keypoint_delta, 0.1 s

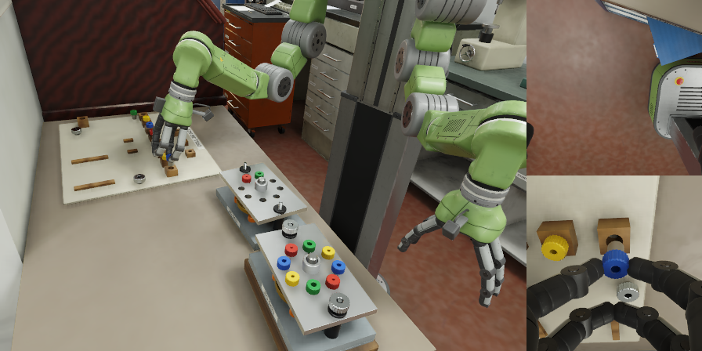R -217 448 786, -31 94 -14, 42 0 -91, 15, tips 18 -14 146, 18 17 146, -18 5 142, -18 -6 143. L 351 447 449, 0 100 0, -64 0 77, 126, tips 18 74 147, 18 -74 147, -18 -74 147, -18 74 147. Base. Camera 520, 4 53 84, 100 -7 0

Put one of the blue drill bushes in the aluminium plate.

R500499500506499487494499513t500513493i500479492m500490496r500510496 L500500500 B500500500
